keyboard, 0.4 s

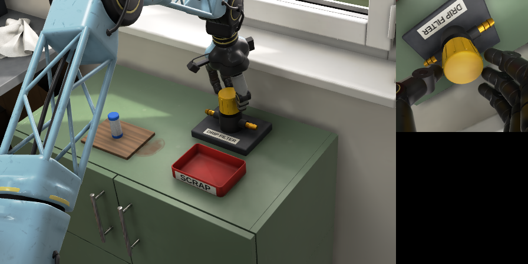R 9 892 1339, 7 98 20, -34 -17 93, 57, tips 0 -41 176, 30 39 178, 0 40 178, -30 38 178. Camera 1815, -6 60 80, 100 9 0

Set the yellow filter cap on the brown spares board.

> a1 f2 s10 i4 e39 j5
